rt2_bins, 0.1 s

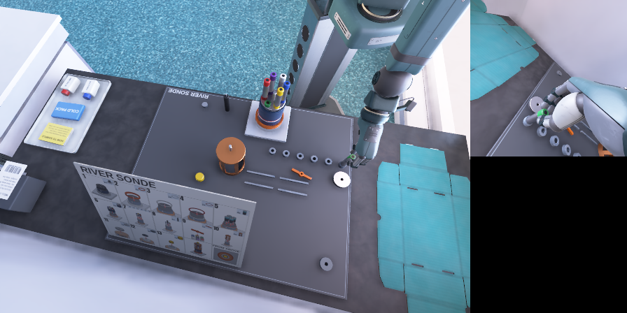R 473 -211 94, 0 0 -100, 88 -48 0, 14, tips 15 31 125, 24 58 125, 6 60 125. Base. Camera 621 -610 732, -35 7 -93, 25 97 -2

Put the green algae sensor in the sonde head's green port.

0 128 128 128 128 128 128 227 128 129 128 128 128 128 128 128 128 128 128 128
